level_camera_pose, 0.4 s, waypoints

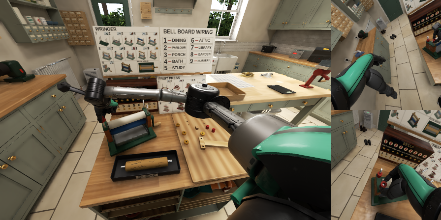R -291 341 398, -31 95 -7, -5 5 100, 8, tips 16 28 125, 16 57 126, 7 45 63, -10 43 56, -22 42 51. L -494 69 101, 0 100 0, 49 0 -87, 96, tips 15 12 123, 21 -106 124, 4 -106 125, -13 -107 122, -28 -104 102. Base. Head -29 35. Camera 574, 1 59 81, 100 -1 0
R427585349469595493495505600008t500500500i500500500m500500500r500500500l500500500 L377517275500600500549500413096t500500500i500500500m500500500r500500500l500500500 B500500500 E500500

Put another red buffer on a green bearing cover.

R427586350469595493495505600000t501516496i503485494l501499501
